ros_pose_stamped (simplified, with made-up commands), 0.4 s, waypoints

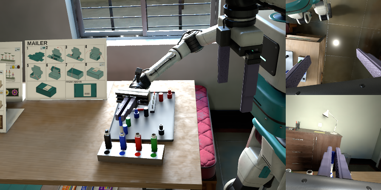R 571 -127 951, 44 90 0, 90 -44 0, 10. L 310 207 1200, 0 0 -100, 0 100 0, 128. Base. Camera 599 831 1591, -10 -86 -51, -99 16 -7
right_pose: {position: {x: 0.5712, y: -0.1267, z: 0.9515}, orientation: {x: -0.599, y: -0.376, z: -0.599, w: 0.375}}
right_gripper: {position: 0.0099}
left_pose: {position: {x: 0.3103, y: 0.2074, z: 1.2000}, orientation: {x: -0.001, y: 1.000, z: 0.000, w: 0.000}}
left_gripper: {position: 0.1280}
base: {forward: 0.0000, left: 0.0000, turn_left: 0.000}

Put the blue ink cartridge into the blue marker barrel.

right_pose: {position: {x: 0.5708, y: -0.1257, z: 0.9040}, orientation: {x: -0.600, y: -0.376, z: -0.599, w: 0.374}}
right_gripper: {position: 0.0000}
